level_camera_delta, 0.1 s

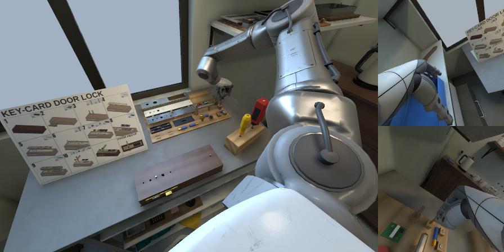R 187 491 699, 7 100 3, 93 -8 36, 0, tips 17 43 134, 18 58 135, 7 48 70, -11 44 62. L -620 194 -129, 0 100 0, 63 0 -78, 104, tips 9 10 133, 25 -112 135, 7 -113 135, -11 -113 131. Base. Head -39 46. Camera 581, 0 72 70, 100 0 0

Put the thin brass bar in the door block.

R496469495500500500501t503526488i504474487m500501498r500501499 L500500500500500500500 B500500500
